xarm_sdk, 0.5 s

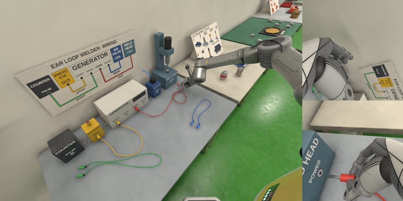R 693 -530 45, 65 33 -69, 3 -91 -41, 1, tips 18 39 122, 21 64 124, 7 48 68, -11 47 60. L 535 384 475, 62 -77 -14, -66 -61 44, 104, tips 9 10 133, 25 -112 135, 6 -113 135, -11 -113 131. Base. Camera 248 144 704, 54 -45 -71, -70 -71 -7
right.set_servo_cartesian([693.2, -530.4, 45.4, -149.2, -37.0, -17.9])
right.set_gripper_position(9)
right.move_thumb(17.7, 38.7, 122.4)
right.move_index(20.7, 63.5, 123.9)
right.move_middle(6.8, 48.4, 67.8)
right.move_ring(-11.3, 46.7, 60.1)
left.set_servo_cartesian([534.9, 384.1, 475.3, 107.4, -62.7, 23.3])
left.set_gripper_position(850)
left.move_thumb(8.8, 9.9, 133.1)
left.move_index(24.9, -112.5, 134.8)
left.move_middle(6.5, -112.5, 135.3)
left.move_ring(-11.4, -113.3, 131.3)
base.move(0.0, 0.0, 0.0)

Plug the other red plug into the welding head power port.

right.set_servo_cartesian([703.3, -528.8, 39.4, -149.9, -36.9, -19.5])
right.set_gripper_position(0)
right.move_thumb(19.6, 54.4, 116.4)
right.move_index(21.7, 49.1, 116.9)
right.move_middle(6.8, 48.2, 67.8)
right.move_ring(-11.2, 46.3, 60.1)
left.set_servo_cartesian([534.4, 384.2, 475.4, 107.2, -62.7, 23.4])
